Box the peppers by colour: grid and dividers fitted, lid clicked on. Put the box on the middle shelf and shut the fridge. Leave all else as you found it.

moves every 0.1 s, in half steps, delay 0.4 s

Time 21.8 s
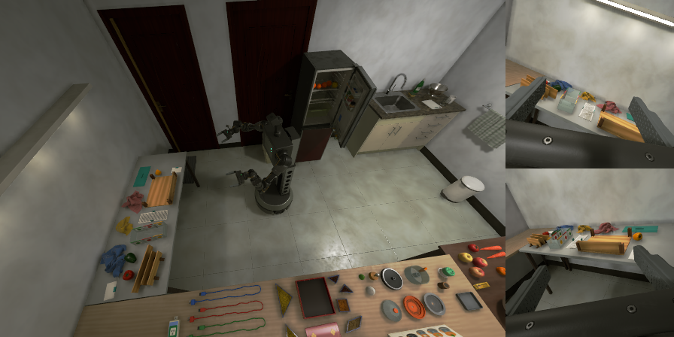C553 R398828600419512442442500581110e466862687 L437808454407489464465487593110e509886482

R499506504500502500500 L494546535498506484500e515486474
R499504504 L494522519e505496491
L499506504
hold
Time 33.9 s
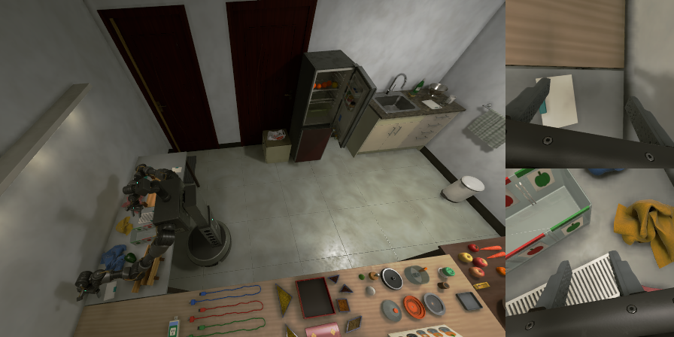C553 R217889411481586453402485511050e226833504 L192891262478589460403480510100e275870298

R534536510517486490500e488490467 L522536501514478486500
R523524509513490492500e490490473 L516526502511484491500
R513512506e496496484 L508512501505492495500
R506504501e497496496
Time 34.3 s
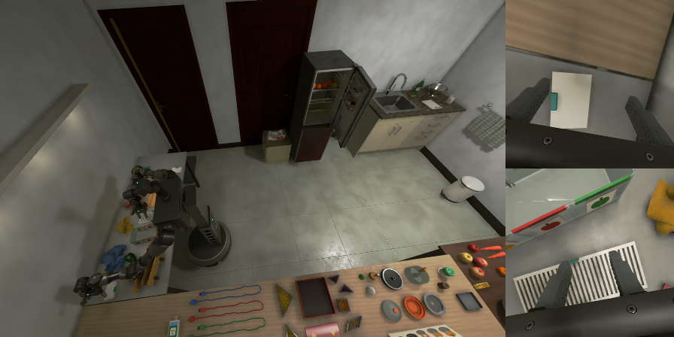C553 R228901413497594467400495493050e223830496 L197903260497596473401493486100e272866299

Re499500496
hold
hold
hold
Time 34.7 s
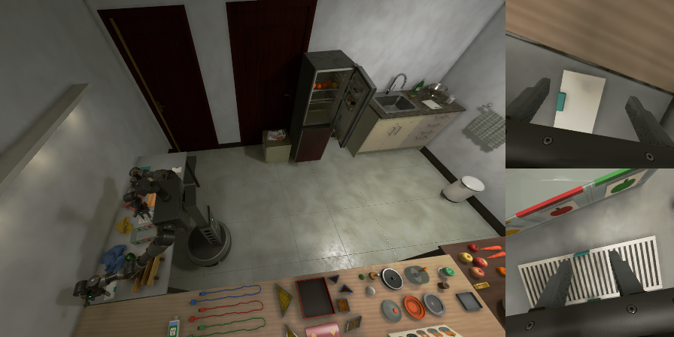C553 R232905414503597474401500486050e221828491 L200908260505598480403500476100e269863299

hold
R508524501500498500493 L506522501500500500493
R516546502 L510546503
R518558502 L511560505
R514554502 L507554505
R510544501 L506544503
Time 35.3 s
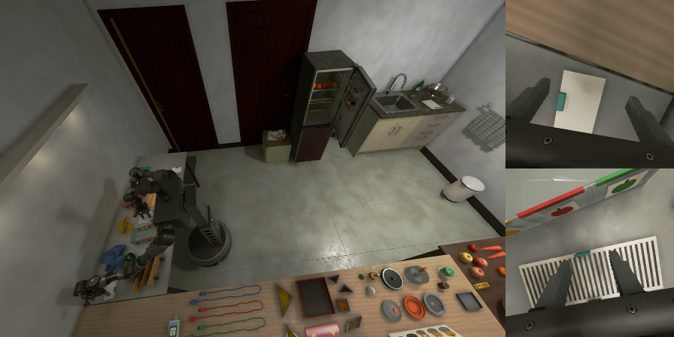C553 R232905414503597474401500486050e221828490 L200907260505598480403500476100e269863299

R504532501 L504532501
R502526502 L502526500
R500524502 L500524500
R500516500 L500514502
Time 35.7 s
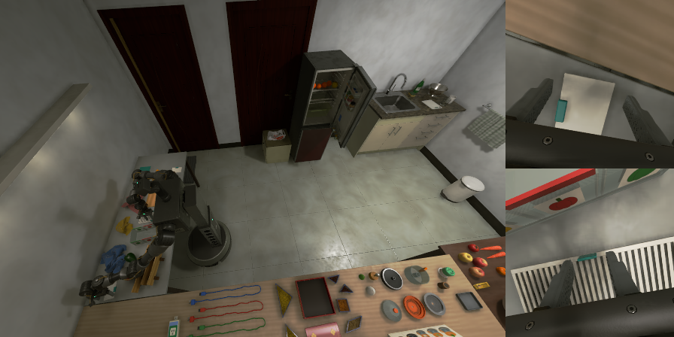C553 R235916414504597475401500486043e223836490 L202918261505598480403500476093e271867301

R500506500
hold
R500500500500500500460 L500502500502500500460
R500500500500500500460 L500502500502500500460
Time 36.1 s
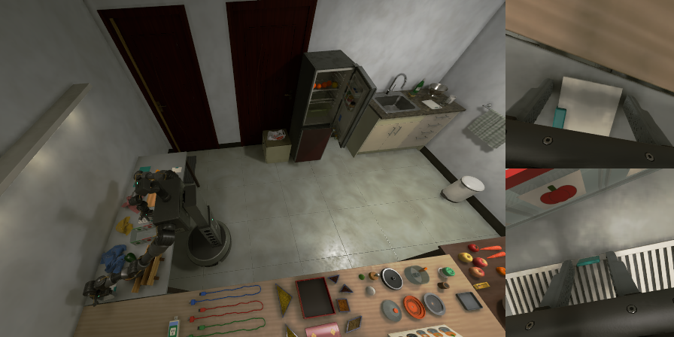C553 R236922414504597474401500486043e224841490 L203924261505598480403500476093e272868301

R500500500500500500460 L500502500500500500460
R500500500500500500467 L500502500500500500460
L500502500500500500490
L500502500500502500490
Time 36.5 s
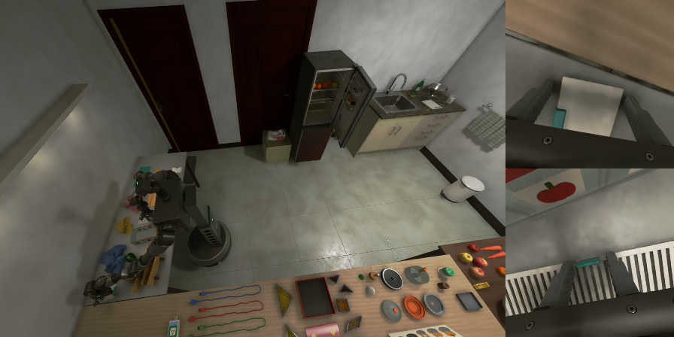C553 R236923414504597474401500486043e224842490 L203925261505598480403500476088e272868302

L500502500500502500490
L500502500500500500500
hold
hold
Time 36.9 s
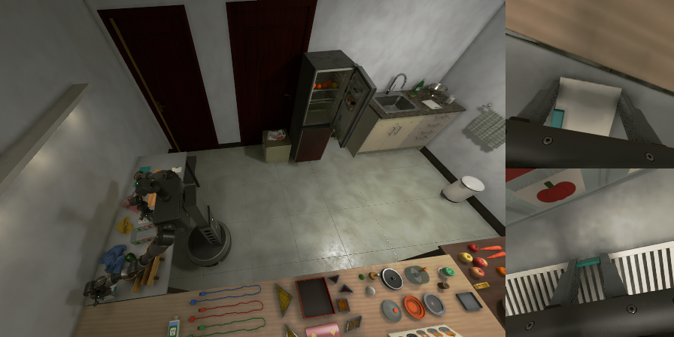C553 R236923414504597474401500486027e224842490 L202925261505598480403500476076e272868302

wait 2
R500472498
R500442498
R498416500
R500404498e481424492
R504402481502498498500e475402477
R511412460502496498500e476404453
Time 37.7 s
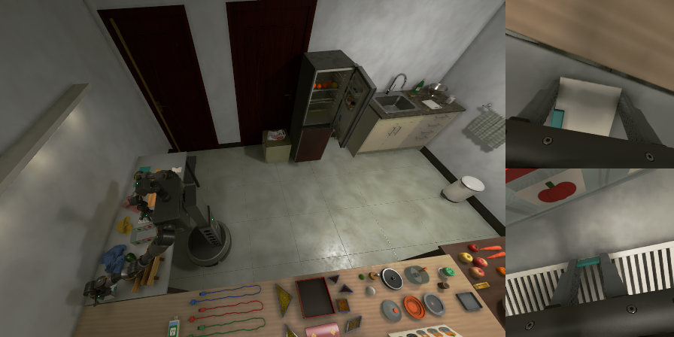C553 R236923414504597474401500486027e224840490 L202925261505598480403500476076e272868302

R518438435500494500500
R523466412500492500500
R527484400500492500500
R527488398500492500500
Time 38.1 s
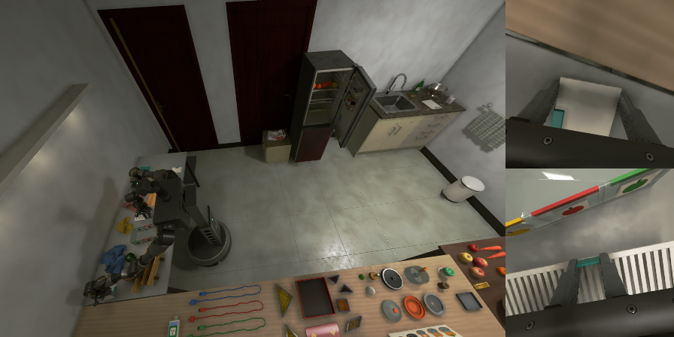C553 R236902413504596474401500485027e220825488 L202925261505598480403500476076e272868302

R527490400500492500500
R526492402500492500500
R525496410500492500500
R520500425498492500500
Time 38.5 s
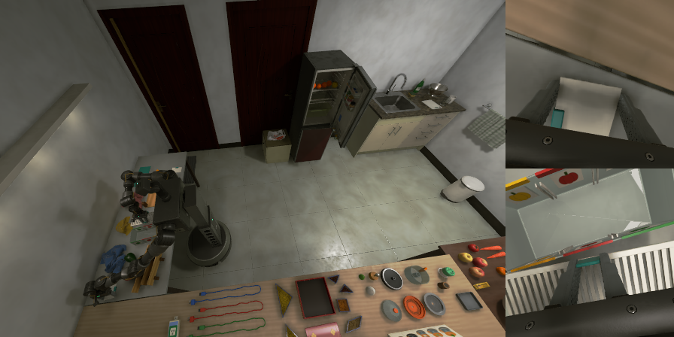C553 R240893399505597475402501481027e217816469 L202925261505598480403500476076e272868302

R512514454
R504526481
R500520498500500500500
hold
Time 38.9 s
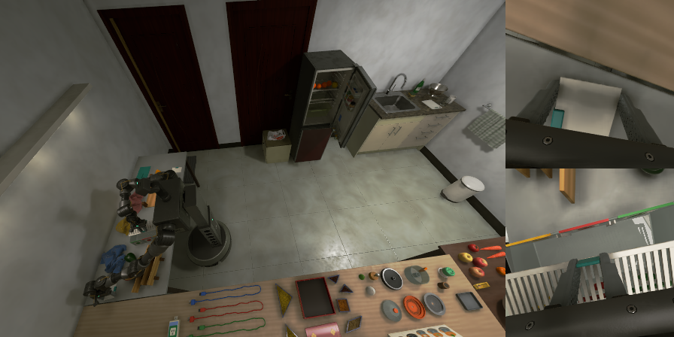C553 R246892378507597475403501475027e219816447 L202925261505598480403500476076e272868302

hold
R502500500
hold
R500500500
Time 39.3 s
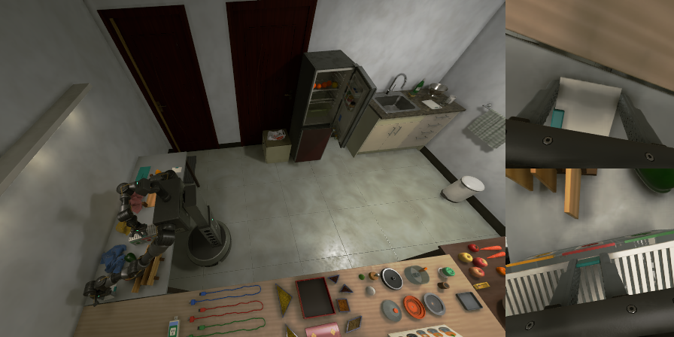C553 R248895369508596475404501472027e220819441 L202925261505598480403500476076e272868302

R500504500
R500510500
R500518500500502502500
R500522500
R500522500
R500524500
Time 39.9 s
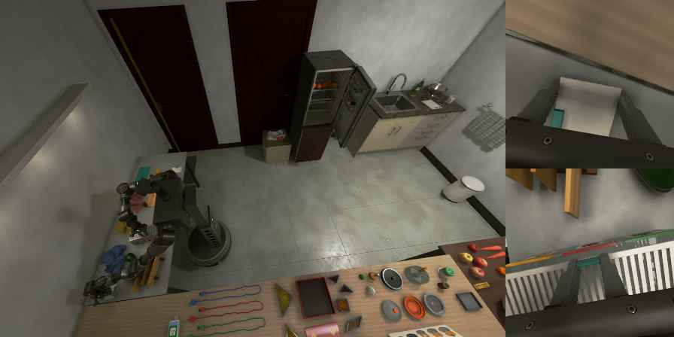C553 R249896369508596475404501472027e220819441 L202925261505598480403500476076e272868302

R498526500
R498526500
R500530500
R502540500
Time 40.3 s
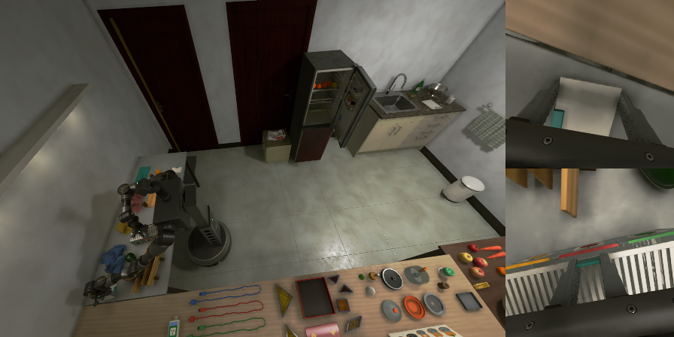C553 R249900369507597475404500473027e221822441 L202925261505598480403500476076e272868302

R500550500
R500554502
R500548500
R500538500
